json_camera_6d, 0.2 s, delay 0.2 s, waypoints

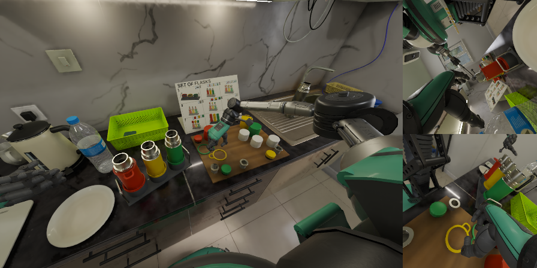R 79 73 655, 5 79 61, -86 34 -37, 23, tips 16 20 107, 17 73 108, 6 43 75, -10 40 67, -22 39 60. L -420 101 361, 37 -45 81, -92 -26 28, 96, tips 15 12 123, 22 -105 124, 4 -106 125, -13 -107 121, -28 -105 102. Base. Head -23 40. Camera 552, 1 -74 -67
{"right": {"position": [0.079, 0.073, 0.655], "rotation": [0.503, 0.510, -0.698, -0.863, 0.339, -0.374], "gripper": 0.023, "thumb": [0.016, 0.020, 0.107], "index": [0.017, 0.073, 0.108], "middle": [0.006, 0.043, 0.075], "ring": [-0.010, 0.040, 0.067], "little": [-0.022, 0.039, 0.060]}, "left": {"position": [-0.420, 0.101, 0.361], "rotation": [-0.086, 0.854, 0.513, -0.924, -0.260, 0.280], "gripper": 0.096, "thumb": [0.015, 0.012, 0.123], "index": [0.022, -0.105, 0.124], "middle": [0.004, -0.106, 0.125], "ring": [-0.013, -0.107, 0.121], "little": [-0.028, -0.105, 0.102]}, "base": [0.000, 0.000, 0.000], "head": [-0.396, 0.699]}

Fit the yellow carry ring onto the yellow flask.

{"right": {"position": [0.075, 0.073, 0.658], "rotation": [0.732, 0.381, -0.564, -0.677, 0.491, -0.548], "gripper": 0.023, "thumb": [0.016, 0.020, 0.106], "index": [0.017, 0.074, 0.107], "middle": [0.006, 0.043, 0.074], "ring": [-0.010, 0.040, 0.066], "little": [-0.021, 0.039, 0.060]}, "left": {"position": [-0.420, 0.101, 0.361], "rotation": [-0.080, 0.854, 0.515, -0.928, -0.253, 0.274], "gripper": 0.096, "thumb": [0.015, 0.013, 0.123], "index": [0.021, -0.106, 0.123], "middle": [0.004, -0.106, 0.125], "ring": [-0.013, -0.106, 0.121], "little": [-0.029, -0.105, 0.102]}, "base": [0.000, 0.000, 0.000], "head": [-0.400, 0.696]}
